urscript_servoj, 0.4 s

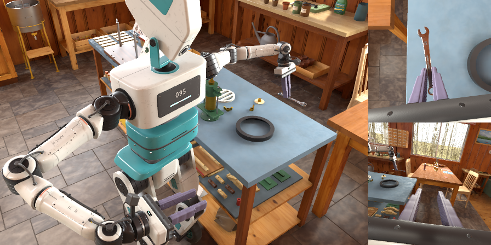R joints 66 81 -77 99 -9 62 -97, 443 -219 338, 16 98 -14, 99 -16 0, 40. L joints 122 120 -107 60 -95 84 -60, 153 781 125, 28 -1 -96, -3 -100 0, 12. Torso joints 384. Base. Camera 853 -651 1037, -59 56 -59, 69 72 -1
servoj([1.1564, 1.4142, -1.3383, 1.7310, -0.1642, 1.0741, -1.6868]) # right
rq_move(176) # right
servoj([2.1294, 2.0900, -1.8720, 1.0483, -1.6554, 1.4589, -1.0461]) # left
rq_move(231) # left
set_torso([0.384])
set_base([0.000, 0.000, 0.0000])

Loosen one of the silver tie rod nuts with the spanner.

servoj([1.1560, 1.4172, -1.3383, 1.7341, -0.1631, 1.0736, -1.6882]) # right
servoj([2.1292, 2.0933, -1.8693, 1.0505, -1.6555, 1.4584, -1.0475]) # left
rq_move(255) # left
set_base([-0.028, 0.000, -0.0243])
